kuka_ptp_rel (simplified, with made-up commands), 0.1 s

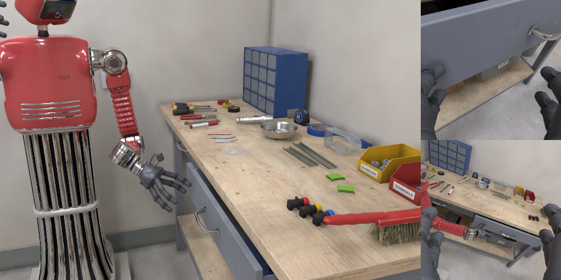R joints 79 34 -24 108 120 -78 57, 404 -60 613, -7 95 -29, 93 17 33, 126, tips 18 -74 147, 18 74 147, -18 74 147, -18 -74 147. L joints 0 9 -8 113 -44 -83 154, 467 398 47, 46 71 -53, 84 -54 1, 118, tips 18 69 147, 18 -65 148, -18 -69 147, -18 69 147. Torso joints 431. Camera 1589 171 633, -91 27 -32, 29 96 0

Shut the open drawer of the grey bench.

R: PTP_REL {A1 0.10, A2 -0.06, A3 -0.06, A4 -0.06, A5 -0.03, A6 0.00, A7 0.04}
L: PTP_REL {A1 -0.25, A2 1.08, A3 1.39, A4 -0.08, A5 1.58, A6 0.84, A7 -0.34}
L: GRIP(125.6)
